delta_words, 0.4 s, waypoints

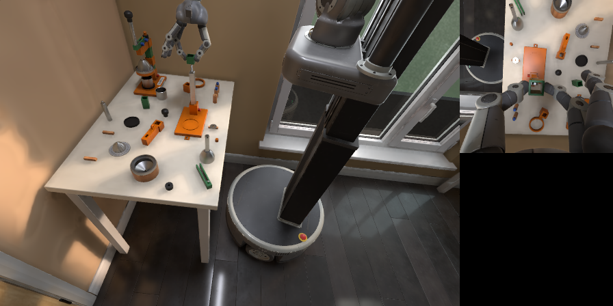R -123 377 845, -5 95 -31, -100 -3 6, 23, tips 0 -24 175, 30 94 176, 0 22 177, -30 95 176. Base. Camera 1426, 6 74 67, 100 -8 0

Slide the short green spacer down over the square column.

R right 1 down 48 near 1 cw 1 close 15t500523490i500500500m500466484r500500500 B500500500
